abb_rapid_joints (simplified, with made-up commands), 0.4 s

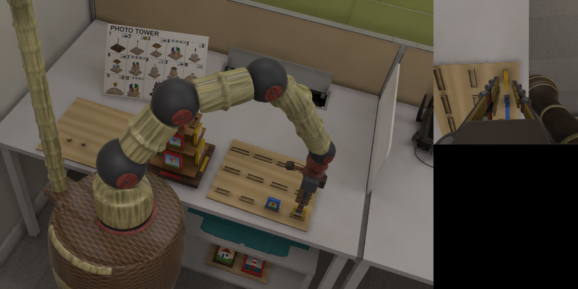R joints 36 37 36 75 0 32 39, 529 -361 86, -1 1 -100, -97 -26 1, 30. Torso joints 307. Base. Camera -556 -586 1454, 60 33 -73, 56 -82 9
MoveAbsJ [36.1,36.7,36.1,75.1,0.3,32.5,38.7], v10, fine, tool0;
g_MoveTo 30.0;
Set_torso [307.5];
Set_base [0.0,0.0,0.0];

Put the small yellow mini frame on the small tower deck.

MoveAbsJ [36.2,40.0,36.8,73.3,0.4,30.2,38.8], v100, fine, tool0;
